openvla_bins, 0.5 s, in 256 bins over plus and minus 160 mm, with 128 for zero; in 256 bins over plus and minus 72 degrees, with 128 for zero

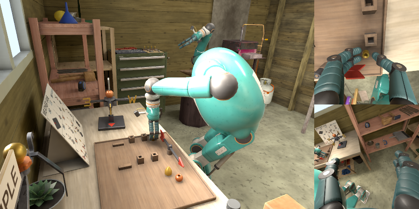R 193 -431 1514, -83 55 -9, -22 -17 96, 126, tips 0 -75 146, 12 74 147, -12 74 147. L -22 141 965, -2 93 37, -19 -37 91, 24, tips 0 21 146, 12 -20 147, -12 -20 146. Base. Camera 525, 2 -93 -37

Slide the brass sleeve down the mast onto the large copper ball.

128 128 128 128 128 128 255 128 128 128 128 128 128 128 128 128 128 132 130 128 128 128 39 128 124 128 128 131 128 128 130 128 128 128 128
